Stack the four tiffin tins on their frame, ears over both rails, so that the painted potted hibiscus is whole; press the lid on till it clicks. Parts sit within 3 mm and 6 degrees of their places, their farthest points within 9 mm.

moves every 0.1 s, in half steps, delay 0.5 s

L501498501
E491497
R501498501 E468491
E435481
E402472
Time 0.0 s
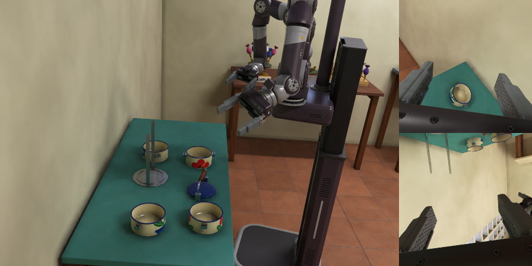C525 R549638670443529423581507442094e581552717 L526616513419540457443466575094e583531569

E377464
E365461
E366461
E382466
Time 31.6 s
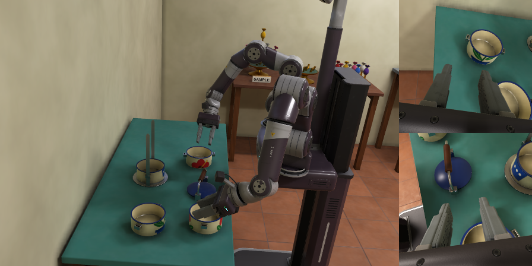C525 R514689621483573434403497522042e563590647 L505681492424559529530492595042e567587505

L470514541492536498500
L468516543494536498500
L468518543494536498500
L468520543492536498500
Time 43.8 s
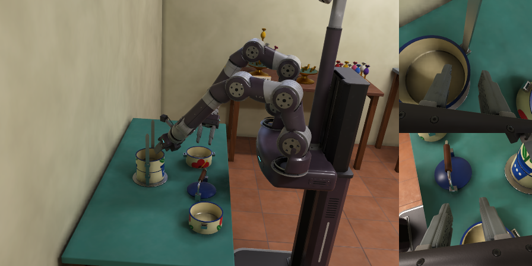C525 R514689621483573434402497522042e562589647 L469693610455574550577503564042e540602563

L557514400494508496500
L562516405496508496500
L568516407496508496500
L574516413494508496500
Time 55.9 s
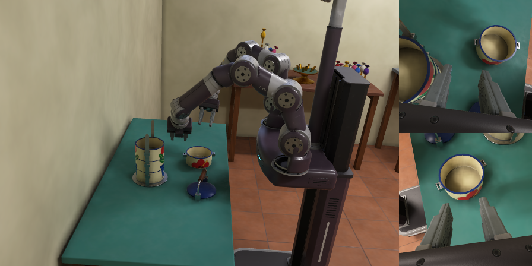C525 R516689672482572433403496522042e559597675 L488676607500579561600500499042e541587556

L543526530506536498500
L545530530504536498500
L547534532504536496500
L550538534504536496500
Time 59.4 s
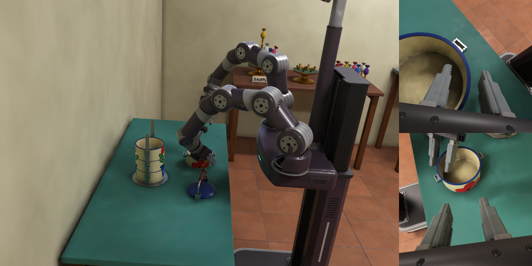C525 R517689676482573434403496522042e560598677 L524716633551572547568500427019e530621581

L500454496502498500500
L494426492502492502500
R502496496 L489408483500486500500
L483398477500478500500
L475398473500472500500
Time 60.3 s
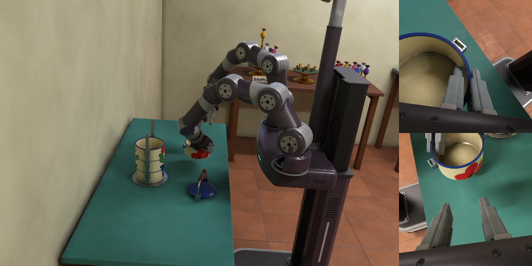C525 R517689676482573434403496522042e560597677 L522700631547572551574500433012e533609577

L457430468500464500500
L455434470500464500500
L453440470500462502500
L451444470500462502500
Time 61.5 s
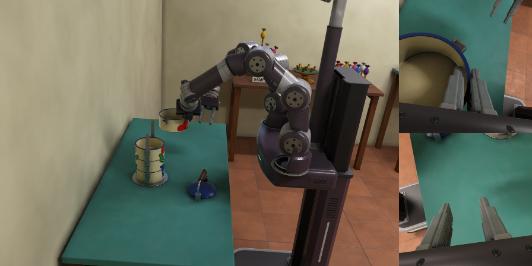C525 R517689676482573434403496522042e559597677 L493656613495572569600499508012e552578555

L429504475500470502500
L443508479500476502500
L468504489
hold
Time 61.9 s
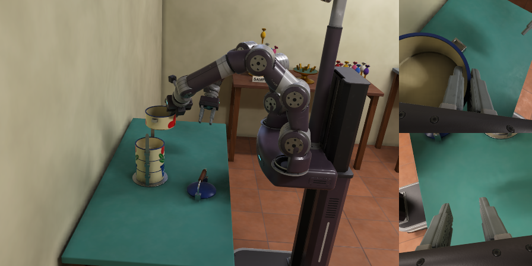C525 R517689676482573434403496522042e559597677 L478651607476573565594499535012e552577553

hold
L504498498
L504498502
L509498520498500500500
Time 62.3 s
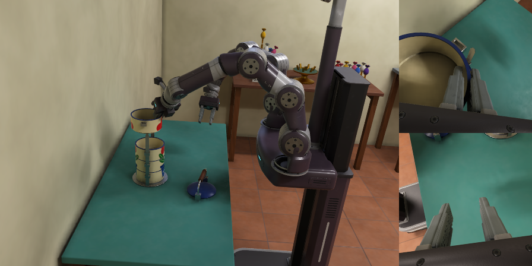C525 R516689676482573434403496522042e559597677 L464652603464572559585499553012e546579553

L514498543
L517506555498502500500
L518518551
L511534529500502500500
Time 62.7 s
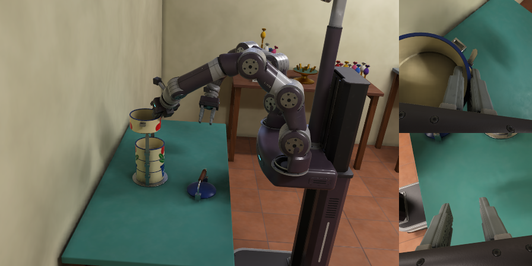C525 R517689676482573434403496522042e560597677 L464652603464572559585499553012e546580553

L506546508
L502544498
L502534496
L502516496
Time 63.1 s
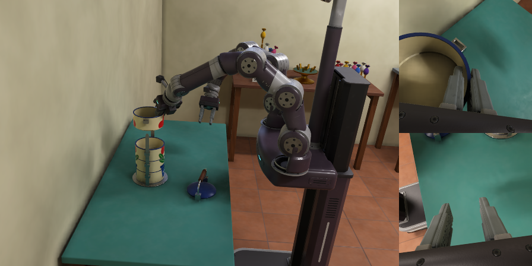C525 R517689676482573434403496522042e560597677 L466654612465573558585500552012e546580557

hold
hold
hold
hold
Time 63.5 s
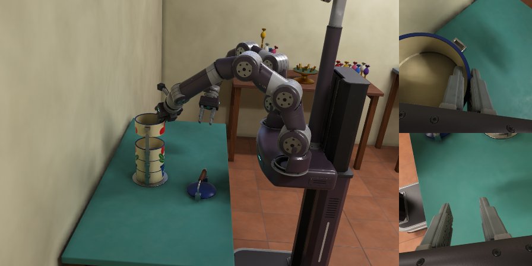C525 R516689676482573434403496522042e559597677 L467663615465573558586500552012e543584560

hold
L502496496
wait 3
L502500498
L502504498
L502508500
L502508498
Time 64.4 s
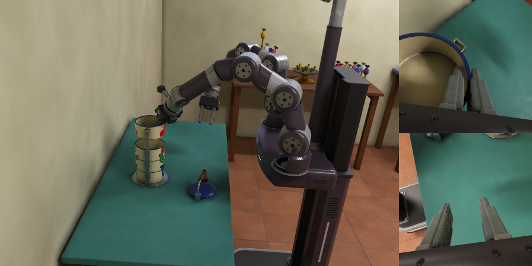C525 R517689676482573434403496522042e560597677 L467664614465573558586500552012e543585560

L502508498
L502508498
L502506498
hold
hold
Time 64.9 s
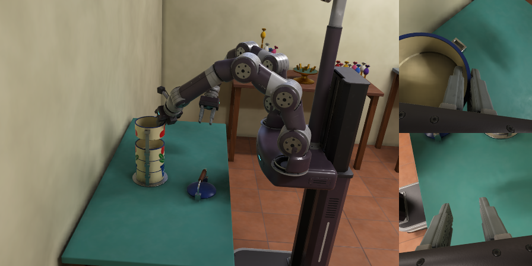C525 R517689676482573434403496522042e560597677 L467666615465573558586500552012e542585560

hold
L502514498
L500530498
L500534498
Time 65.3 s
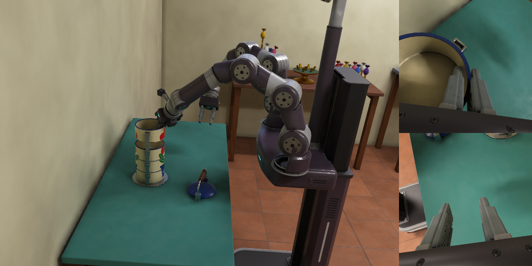C525 R517689676482573434403496522042e560597677 L467668615465573558586500552012e542587560

L502528496
L502516496
L502508498
L502504498
L502502498500500500530
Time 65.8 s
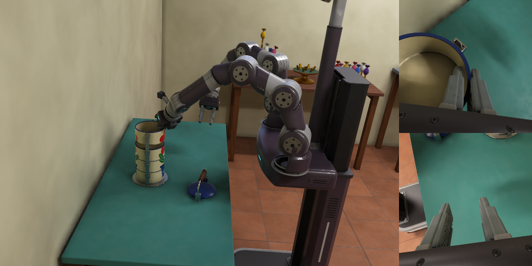C525 R517689676482573434403496522042e560597677 L467671615465573558586500552012e541589561

L502500498500500500500
hold
hold
hold
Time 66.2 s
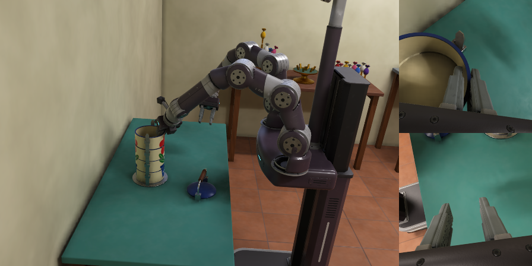C525 R517689676482573434403496522042e560597677 L467676615465573558586500552012e539591561

hold
L506478490
L513458481500502500500
L524442465500506500500
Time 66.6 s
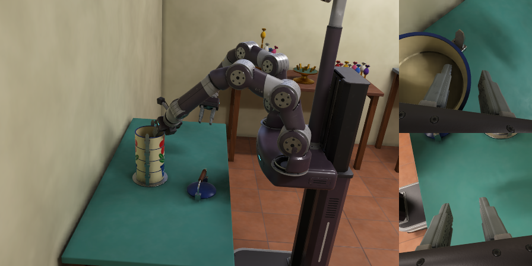C525 R517689676482573434403496522042e559597677 L467676615465573558586500552042e539592561

L534436452500510500500
L547446440500516500500
L555464432500524500500
L561490433502532500500
L561514439502536498500
L558534449500536498500
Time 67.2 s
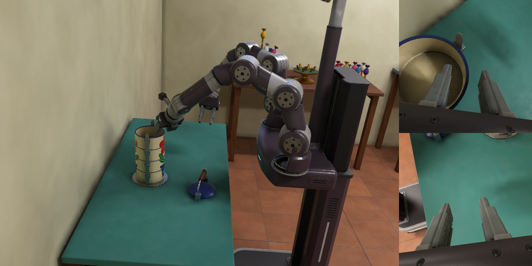C525 R517689676482573434403496522042e559597677 L469669611466573559586500550042e543586558

L560546453500536498500
L562552455502536498500
L562558453500536498500
L564564453500536500500
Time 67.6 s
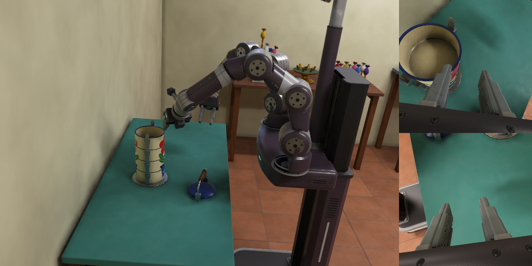C525 R517689676482573434403496522042e559598677 L480661598475572565593500535042e551580550

L564566455502536500500
L562570461500532498500
L556570467500526498500
L545560478500518500500
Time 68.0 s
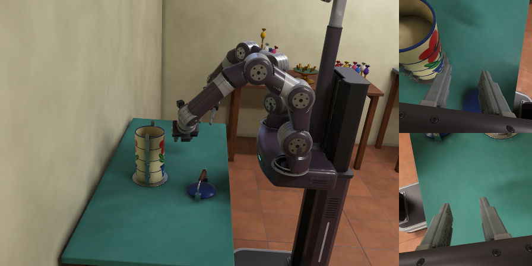C525 R517689676482573434403496522042e559598677 L494671587495571570600499507042e547584544

L531546489500512500500
L516526495
L506510496
hold
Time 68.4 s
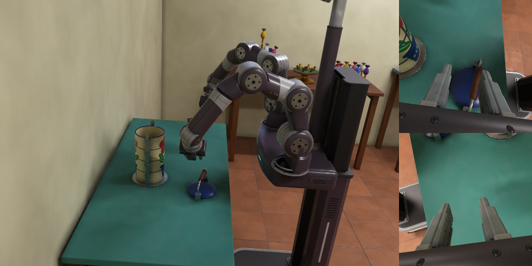C525 R517689676482573434403496522042e559598677 L505684579510571570599500486042e543589540

hold
L505512514
L509528528
L510538535500498500500
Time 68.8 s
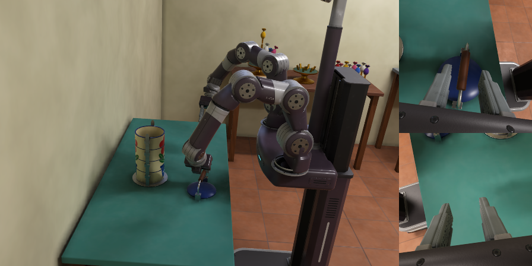C525 R517689676482573434403496522042e559597677 L512694576517570569597499476042e539595539

L509542530
L507540524
L507536518
L505528512
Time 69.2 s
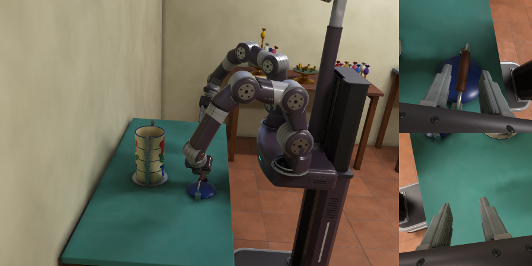C525 R517689676482573434403496522042e559597677 L513696578517570569597499476042e539596539

L504520508
L504510504
L502502500
hold
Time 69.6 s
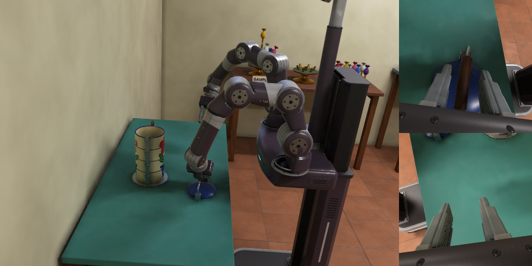C525 R517689676482573434403496522042e559597677 L514705584517571569597499477042e536602543

L500498498500500500460
L500498498500500500460
L500500498500500500462
hold
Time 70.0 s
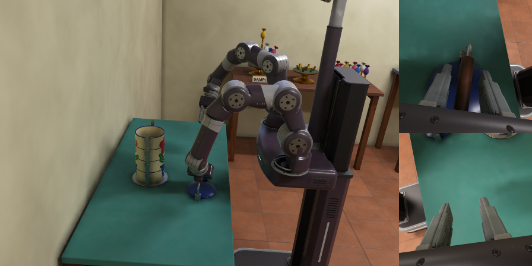C525 R517689676482573434403496522042e559597677 L515709586517571569597499477042e534605545

hold
hold
L502480498
L500458498
L498434500500498502500
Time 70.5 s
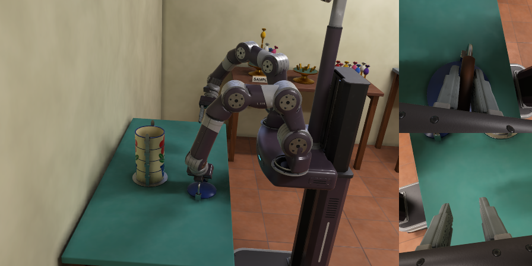C525 R517689676482573434403496522042e559597677 L515709586517571569597499477021e534605544

L496416502
L490404504500498500500
L484400505
L478398505502498498500
L476400507502496498500
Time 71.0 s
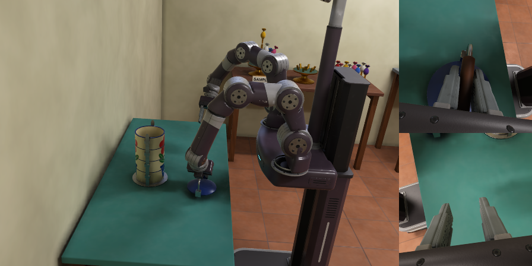C525 R516689676482573434403496522042e559598677 L514704586517571569597499477021e536602544

L468402509502494500500
L463404510502494502500
L455406512502494500500
L449412514500494500500
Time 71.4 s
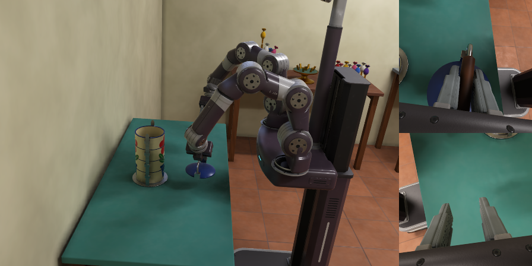C525 R517689676482573434403496522042e559598677 L511684587515571568598499479021e544589545

L437420517500492500500
L429430519502490502500
L421444522502490502500
L413458524502490502500
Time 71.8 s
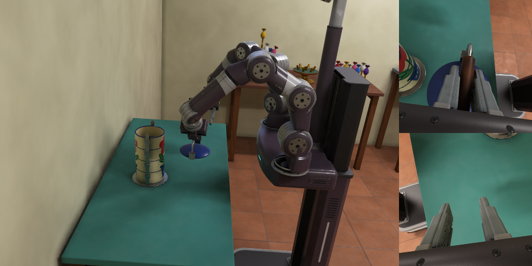C525 R517689676482573434403496522042e559598677 L504663589512571569599499483021e551580545

L411478524502492500500
L413494524502492502500
L427506521502492502500
L445510515
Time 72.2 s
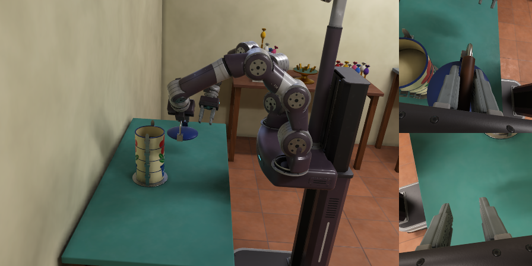C525 R517689676482573434403496522042e559598677 L489647593509571570599499489021e549578546

L472506507
hold
hold
hold
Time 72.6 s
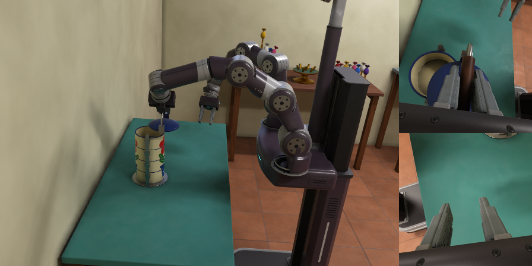C525 R516689676482573434403496522042e560597677 L470644598505571570600499494021e536585549

L489500512
L475502525
L471506531502498500500
L475508529
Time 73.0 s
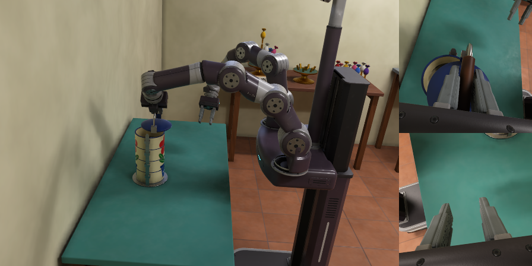C525 R517689676482573434403496522042e560597677 L465645600504571571600499496021e530591550

L483512519
L490514510
L498510502
hold
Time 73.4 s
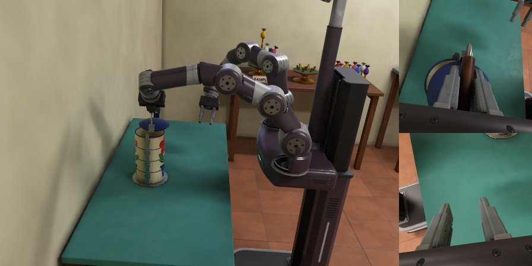C525 R517689676482573434403496522042e560597677 L461645604504571570600499496021e528593552

L502496498
hold
L502498498
hold
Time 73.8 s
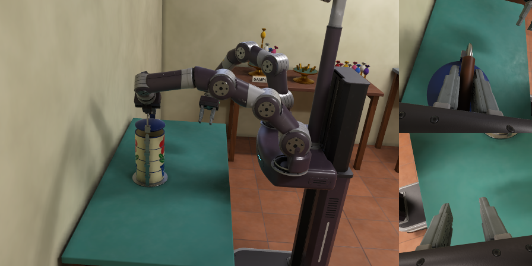C525 R517689676482573434403496522042e560597677 L458649608503570571600499496021e523599554

L502502498
L502506498
L502510498
L502510498
L502508498
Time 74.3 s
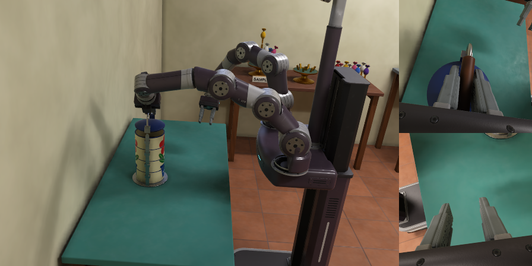C525 R517689676482573434403496522042e560597677 L457649608503570571600499497021e523599554

L502506498
L504504498
hold
L502498496
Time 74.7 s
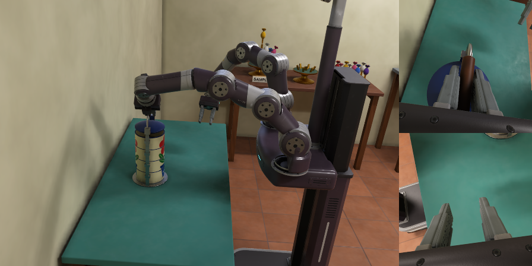C525 R517689676482573434403496522042e560597677 L457651608503570571600499497021e523600554

L502496496500500498500
hold
L502498498
hold
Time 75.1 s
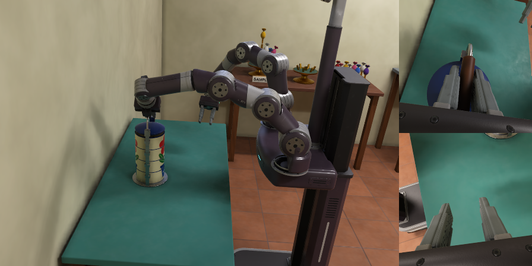C525 R517689676482573434403496522042e560597677 L458653608503570571600499496022e523600554

L502502498
L502506498
L502510498
L502510498
L502508498
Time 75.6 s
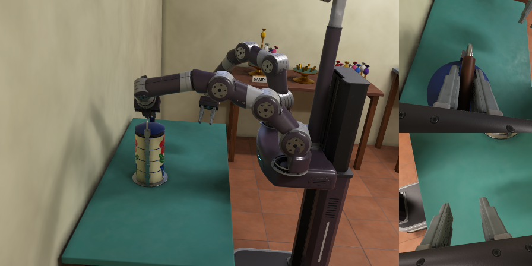C525 R517689676482573434403496522042e560597677 L457653608504570571600498496021e523601554

L502508498
L502510498
L502514498
L502520498
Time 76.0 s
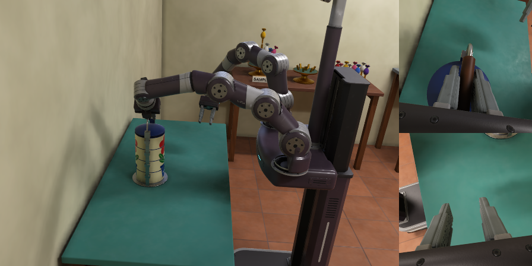C525 R517689676482573434403496522042e560597677 L457655608504570571600498496022e522601554

L502524500
L502528500
hold
hold
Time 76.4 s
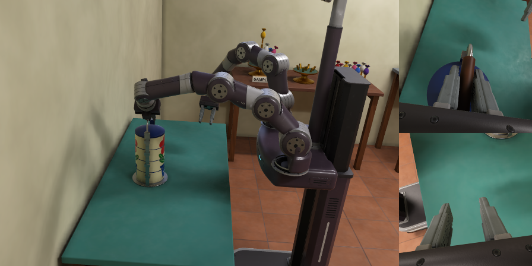C525 R517689676482573434403496522042e560597677 L457655608503570571600499496022e522602555

hold
L502518500
L502522500
L502526502
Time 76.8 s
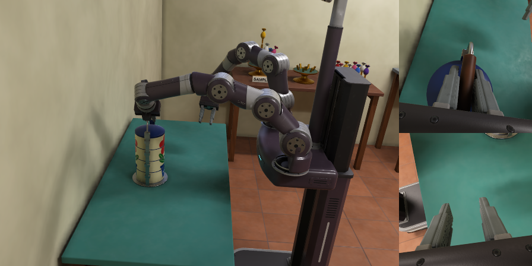C525 R517689676482573434403496522042e559598677 L457657608503570571600499496022e522602555

L502526502
L502530502
L502528502
hold
hold
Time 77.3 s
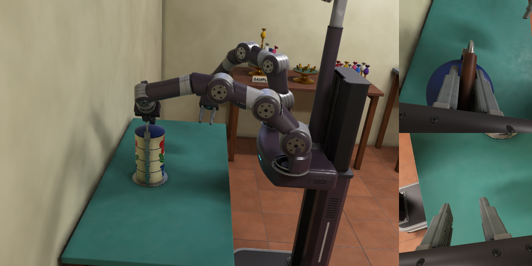C525 R517689676482573434403496522042e559598677 L457658608503570571600499496022e522603555

L500518500
L500524500
L500528500
L500530500500500498500
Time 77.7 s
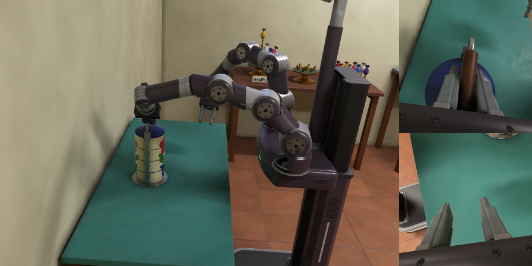C525 R517689676482573434403496522042e559598677 L458660608503570571600499496022e521603555

L500528502
L502526502
hold
hold
hold
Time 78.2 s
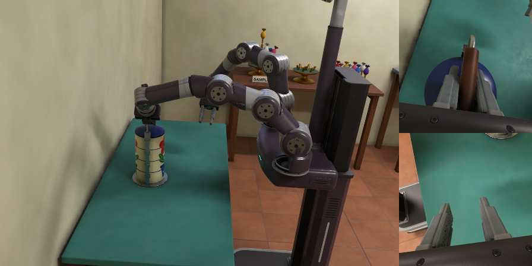C525 R517689676482573434403496522042e559598677 L457661608503570571600499496022e521604555

hold
L502524502
L502526502
L502530502
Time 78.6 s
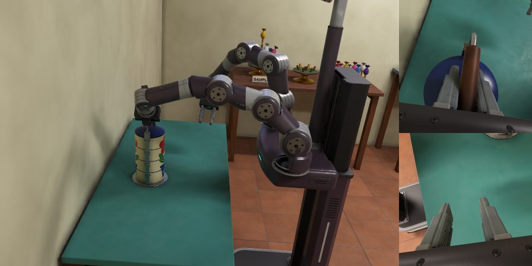C525 R517689676482573434403496522042e559598677 L457662608503570571600500496022e521604555

L502532502
L502534504
R498500500 L502536504
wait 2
L502524502
L504512500
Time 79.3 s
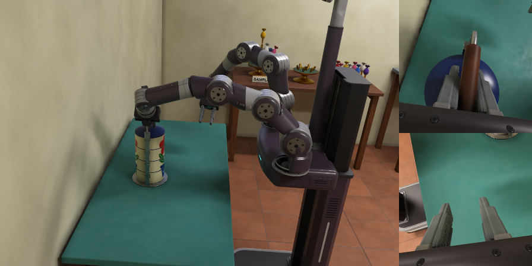C525 R517689676482573434403496522042e559598677 L457663608503571570600500496022e521605555

L504504500
L504496500
L504494498
L504492498
